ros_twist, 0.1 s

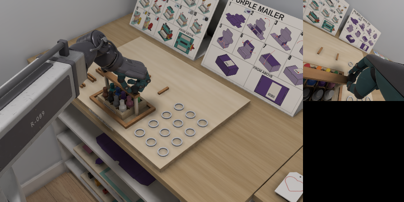R 531 372 145, 1 2 -100, 99 -11 1, 19, tips 15 30 121, 25 64 123, 6 64 122, -8 28 65, -17 31 57. Base. Camera 232 -449 868, 30 68 -67, 91 -42 -3

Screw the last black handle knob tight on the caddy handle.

twist: {linear: {x: 0.000, y: 0.000, z: 0.000}, angular: {x: -0.02, y: 0.09, z: -2.01}}
gripper: {position: 0.004}
thumb: {thumb_x: -0.004, thumb_y: -0.020, thumb_z: 0.011}
index: {index_x: 0.000, index_y: 0.000, index_z: 0.000}
middle: {middle_x: 0.000, middle_y: 0.000, middle_z: 0.000}
ring: {ring_x: 0.000, ring_y: 0.000, ring_z: 0.000}
little: {little_x: 0.000, little_y: 0.000, little_z: 0.000}
cmd_vel: {linear: {x: 0.000, y: 0.000}, angular: {z: 0.00}}
